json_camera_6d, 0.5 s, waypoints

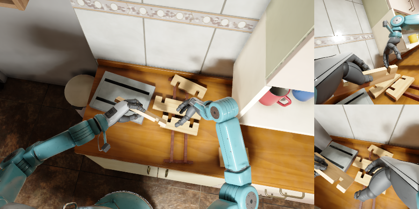R 84 46 947, -65 53 55, 18 -60 78, 70, tips 15 4 125, 21 89 126, 4 89 126. L -66 32 937, 69 10 72, -41 87 28, 8, tips 14 -38 125, 21 -62 127, 2 -61 128. Base. Camera 1044, 1 -36 -93
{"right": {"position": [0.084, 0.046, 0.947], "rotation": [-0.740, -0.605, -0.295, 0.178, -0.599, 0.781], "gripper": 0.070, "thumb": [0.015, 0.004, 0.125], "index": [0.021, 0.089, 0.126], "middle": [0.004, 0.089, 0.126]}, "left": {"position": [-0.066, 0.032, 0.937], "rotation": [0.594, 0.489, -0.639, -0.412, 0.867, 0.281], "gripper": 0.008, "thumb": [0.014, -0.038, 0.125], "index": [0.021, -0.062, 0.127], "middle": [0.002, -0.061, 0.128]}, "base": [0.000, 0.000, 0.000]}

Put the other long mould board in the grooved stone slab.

{"right": {"position": [0.134, 0.013, 1.043], "rotation": [-0.898, -0.360, -0.255, 0.243, -0.886, 0.396], "gripper": 0.070, "thumb": [0.015, 0.004, 0.125], "index": [0.021, 0.089, 0.126], "middle": [0.004, 0.089, 0.126]}, "left": {"position": [-0.129, -0.093, 1.024], "rotation": [0.679, 0.044, -0.733, -0.286, 0.935, -0.208], "gripper": 0.000, "thumb": [0.015, -0.048, 0.122], "index": [0.022, -0.058, 0.126], "middle": [0.003, -0.056, 0.126]}, "base": [0.000, 0.000, 0.000]}
